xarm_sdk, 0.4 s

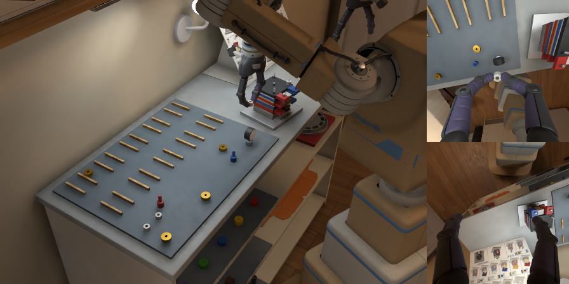R 387 -132 267, 0 0 -100, 0 100 0, 126, tips 0 -74 146, 0 74 147. L 383 239 166, 0 0 -100, 26 -97 0, 10, tips 0 13 146, 0 -14 147. Base. Camera -485 892 871, 67 -41 -62, -52 -85 0
right.set_servo_cartesian([386.8, -132.5, 267.2, -179.8, -0.1, 180.0])
right.set_gripper_position(850)
right.move_thumb(0.0, -74.4, 146.1)
right.move_index(0.0, 73.7, 146.7)
left.set_servo_cartesian([382.6, 238.7, 166.0, 179.9, 0.0, 15.0])
left.set_gripper_position(70)
left.move_thumb(0.0, 13.0, 145.6)
left.move_index(0.0, -14.0, 146.6)
base.move(0.0, 0.0, 0.0)

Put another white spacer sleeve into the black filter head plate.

right.set_servo_cartesian([387.2, -133.9, 266.8, -180.0, -0.1, 180.0])
left.set_servo_cartesian([382.7, 237.6, 166.5, 180.0, 0.0, 15.0])
left.set_gripper_position(0)
left.move_thumb(0.0, 6.9, 143.4)
left.move_index(0.0, -4.6, 142.9)
base.move(41.3, -97.0, 0.0)
